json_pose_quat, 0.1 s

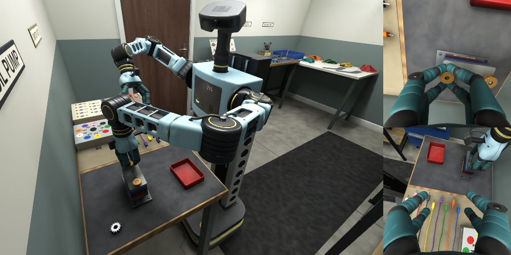R 407 -112 210, -1 58 -82, 97 19 12, 69, tips 19 -43 131, 19 43 131, -19 43 131, -19 -43 131. L 508 89 86, 0 0 -100, -17 99 0, 0, tips 19 5 130, 19 -7 130, -19 -6 131, -19 6 130. Base. Camera 570 584 546, -45 -71 -54, -86 51 5
{"right": {"position": [0.407, -0.112, 0.210], "rotation": [0.192, -0.593, -0.746, -0.235], "gripper": 0.069, "thumb": [0.019, -0.043, 0.131], "index": [0.019, 0.043, 0.131], "middle": [-0.019, 0.043, 0.131], "ring": [-0.019, -0.043, 0.131]}, "left": {"position": [0.508, 0.089, 0.086], "rotation": [0.002, 0.084, -0.996, -0.002], "gripper": 0.000, "thumb": [0.019, 0.005, 0.130], "index": [0.019, -0.007, 0.130], "middle": [-0.019, -0.006, 0.131], "ring": [-0.019, 0.006, 0.130]}, "base": [0.000, 0.000, 0.000]}

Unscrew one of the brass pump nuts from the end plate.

{"right": {"position": [0.406, -0.112, 0.210], "gripper": 0.070}, "left": {"rotation": [0.002, -0.215, -0.977, -0.002], "gripper": 0.012, "thumb": [0.018, 0.015, 0.132], "index": [0.019, -0.015, 0.131], "middle": [-0.019, -0.015, 0.132], "ring": [-0.019, 0.015, 0.131]}}
